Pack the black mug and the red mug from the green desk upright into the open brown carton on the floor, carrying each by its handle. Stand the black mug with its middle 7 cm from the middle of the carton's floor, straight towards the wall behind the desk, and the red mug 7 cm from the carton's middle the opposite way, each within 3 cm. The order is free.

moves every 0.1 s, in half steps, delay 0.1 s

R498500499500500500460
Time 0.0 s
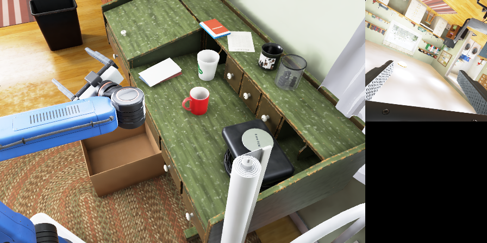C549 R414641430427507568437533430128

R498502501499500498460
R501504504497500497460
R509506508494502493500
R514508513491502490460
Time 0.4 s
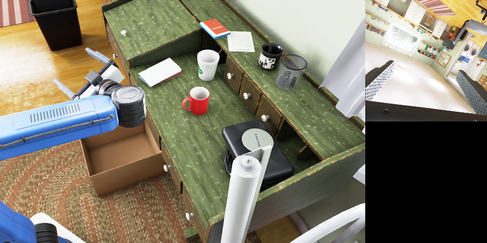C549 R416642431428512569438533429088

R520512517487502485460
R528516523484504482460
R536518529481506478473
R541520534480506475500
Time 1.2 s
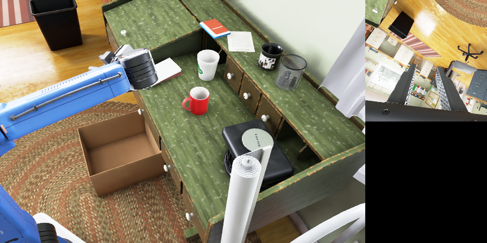C549 R434650445445555563445533423040

R553522537482508468500
R553520539482508468500
R556522540482508468500
R556520540483508465500
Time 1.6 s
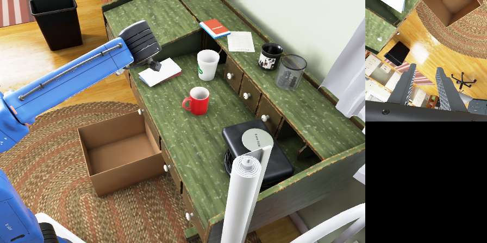C549 R447655453464574556449535421040

R558520541483508465500
R560520541483506465500
R562520542485506465500
R562518542485508465500
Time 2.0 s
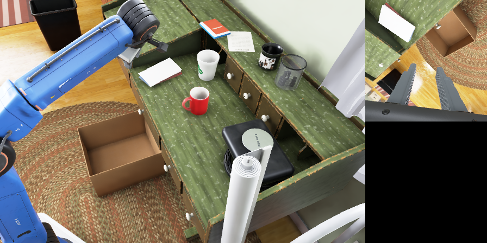C549 R459659461484586548454537419040

R562518542485508465500
R563518544487506464500
R565516543487506464500
R566516545487506464500
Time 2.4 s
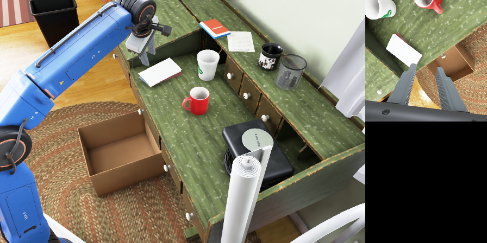C549 R475663472512592537461539417040

R566516545487506464500
R567516545487504464500
R568514547487504462500
R569514549487504462500
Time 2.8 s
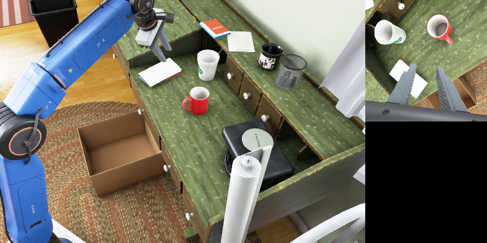C549 R490666482537589527469540414040

R569514549487502462500
R571514548485502465500
R571514548485500465500
R571512548487500462500
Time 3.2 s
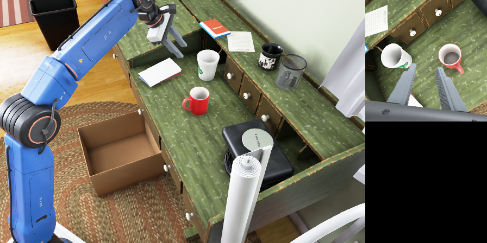C549 R506669492559579518479537409040

R572510547487500462500
R575514549485500463500
R577514548485498465500
R577512548485498465500
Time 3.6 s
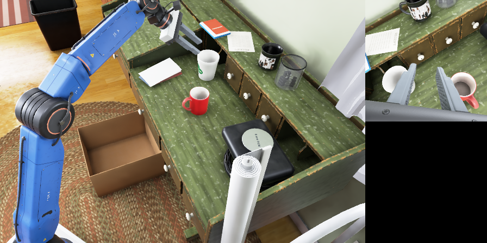C549 R520671502575565511487531406040

R580512545483498463500
R585516546483496463500
R588514543483496463500
R593516539483496465500
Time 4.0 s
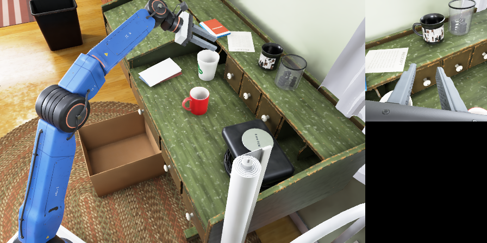C549 R539674512589545506496521402040

R594518537482496466500
R597516532482496468500
R591518525485496471500
R584516515489498476500
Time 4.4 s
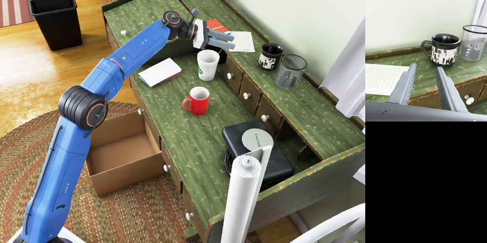C549 R562678520597523504503507400040

R571514508490500480500
R560514505491500484500
R550510500494500487500
R539508499497500490500
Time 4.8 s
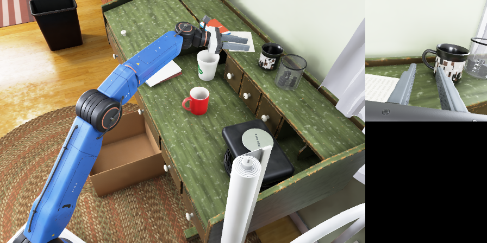C549 R575681521599513503503501400040

R527506498498500492500
R516504499
R508500498
R501498498
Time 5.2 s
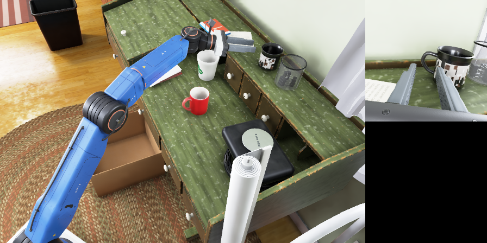C549 R578682521599511503503500400040

hold
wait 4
R494498500
hold
hold
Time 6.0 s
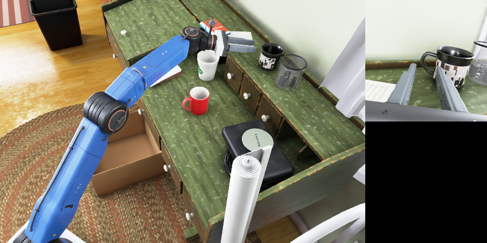C549 R578682521599511503503500400040

hold
R502500499499500498488
R511500501499498498500
R526502505500494500500
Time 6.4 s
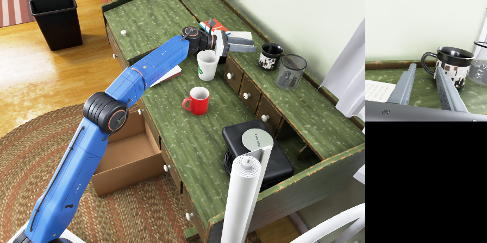C549 R579682521599510503503500400040

R538502508500494500500
R545506510500494500500
R547504509
R545502503
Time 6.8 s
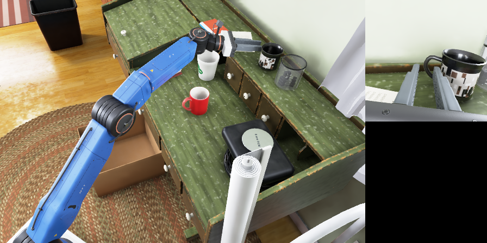C549 R590683523599511507507500400028

R537504504
R528500502
R521500500
R515498500
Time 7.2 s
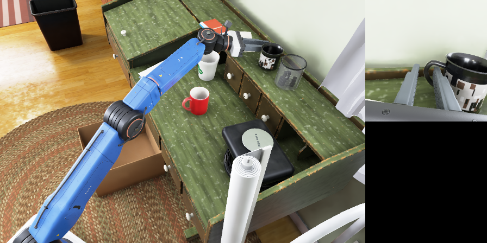C549 R597684524599511507507500400028

R506492498
R502492499
R498492499
hold
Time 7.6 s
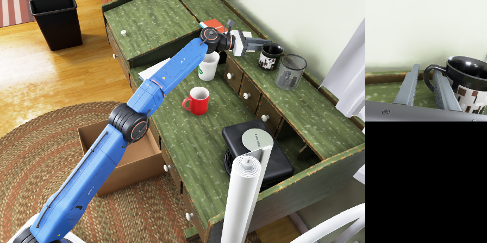C549 R598683524599511507507500400028

R495496497
hold
R495498497500500500472
hold
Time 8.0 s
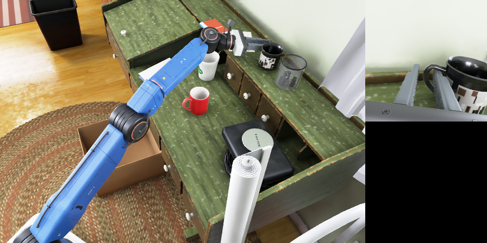C549 R598682524599511507507500400028

hold
hold
hold
hold
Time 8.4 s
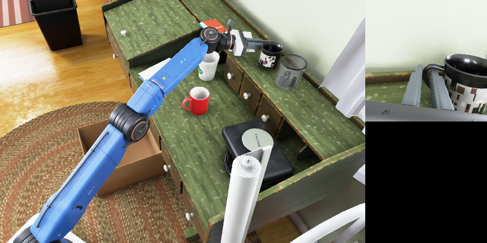C549 R598682524599511507507500400015

R494494495
R493488496
R488478493
R479470494
R469462488
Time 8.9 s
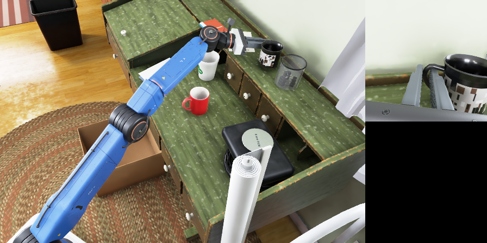C549 R596678523599511507507500400014

R458466483
R454472480
R459484481
R471492486
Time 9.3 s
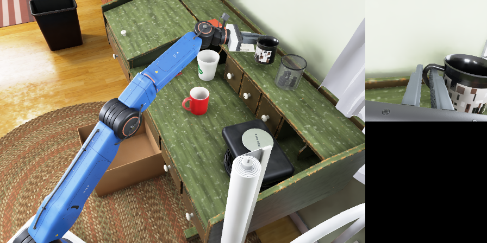C549 R588673520599511507507501400014

R479494492
R486496496
R493498498498500499500
R495498497
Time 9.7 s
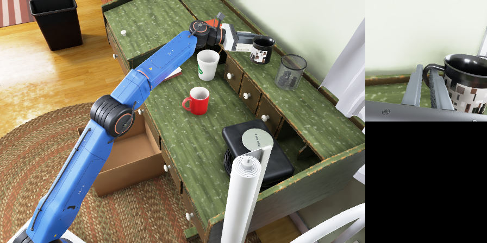C549 R586672519599511507507500400014

hold
hold
hold
hold
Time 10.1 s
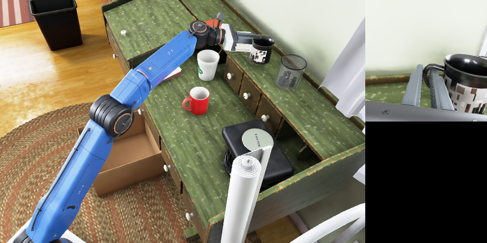C549 R586672519599511507507500400014

R497496497
hold
hold
R498498499
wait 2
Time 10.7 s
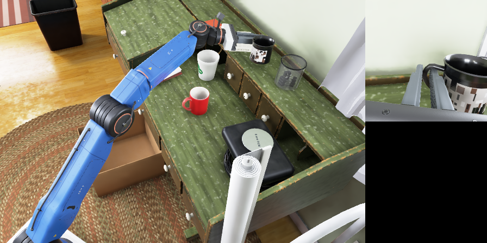C549 R586672519599511507507500400014

R490500495498496501500
R485500492498494501500
R473496485497490503500
R463502482496488507500
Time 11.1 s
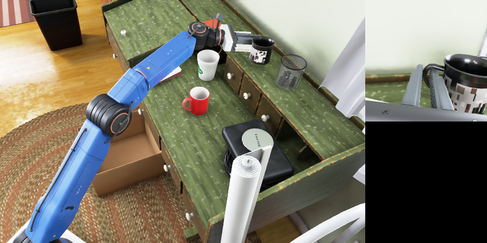C549 R582673517598512513513499401014

R448496474497482509500
R439500470495478512500
R427496463496474514500
R420500461496470514500
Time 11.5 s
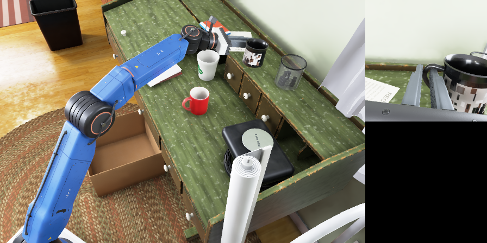C549 R571673512594519526527499404014

R419502457497468511500
R419506459498466509500
R417510458502464506500
R415512454502464501500
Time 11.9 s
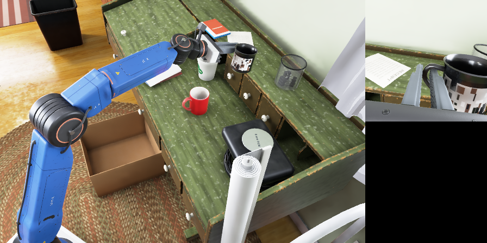C549 R554674503584525549550502414014

R414516450502464499500
R413520446503466497500
R411522445505468494500
R409528446505470494500
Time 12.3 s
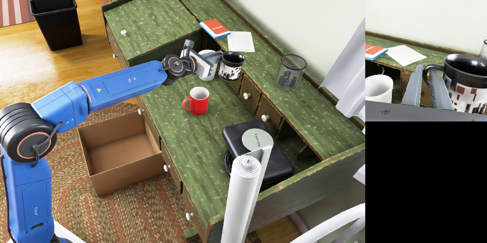C549 R534677491567520571572504431014

R406532444505472496500
R408530442507472496500
R410528441507472494500
R412528441505472494500
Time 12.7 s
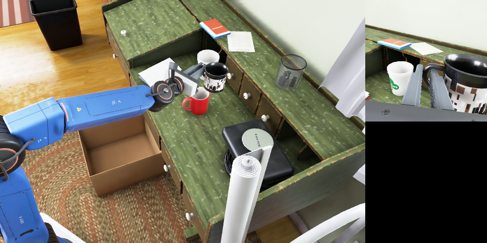C549 R517682480554514583583505445014

R413532440505472496500
R415538440503472497500
R420546442501472496500
R424554447501474496500
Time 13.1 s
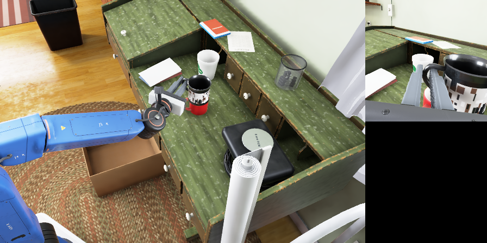C549 R499690467536510593593505463014

R433564455499474498500
R441568461498474501500
R452570471498476501500
R460568478498478501500
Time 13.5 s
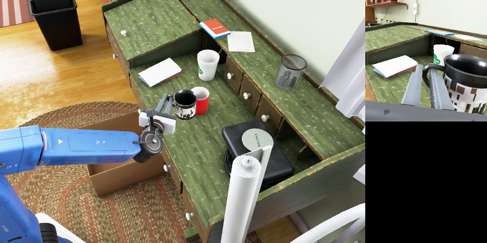C549 R484706457517510598598505482014

R468564484498478501500
R476560488498480501500
R483552491499482498500
R485544492499486498500
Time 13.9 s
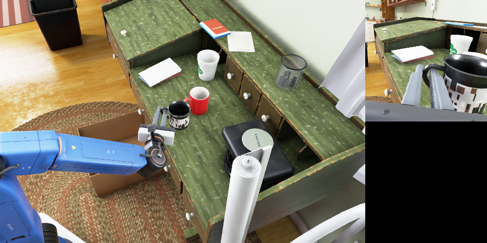C549 R479718455504511599600506496014

R489536493499488498500
R492528494499490498500
R493518496
R495508497501496498500
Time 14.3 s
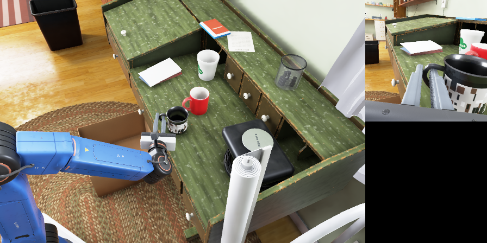C549 R477724454498511599600506501014

R498504499
R500504500
hold
hold
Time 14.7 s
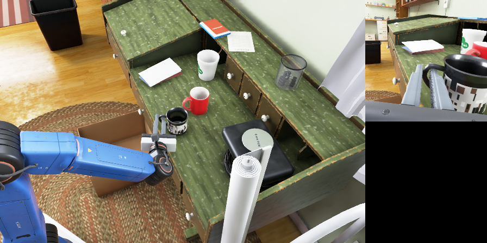C549 R478725454497511599600506502014

hold
hold
hold
R498500501
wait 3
R498502499
R498506499
R498498499
hold
